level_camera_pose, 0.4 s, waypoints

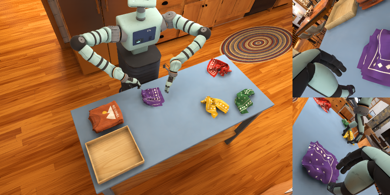R -48 1127 866, 18 98 -1, 98 -18 -7, 30, tips 13 18 104, 18 60 105, 4 61 105. L 189 1143 864, 1 100 1, 31 -1 95, 30, tips 13 -18 104, 18 -61 105, 3 -61 105. Base. Camera 2098, 2 82 57, 100 -3 0
R488782467518598499598482493030t500500500i500500500m500500500 L547786466501600501531499595030t500500500i500500500m500500500 B500500500

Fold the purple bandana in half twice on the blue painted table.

R488782467518598499598482493031m500501500 L534796467500600500487500599030
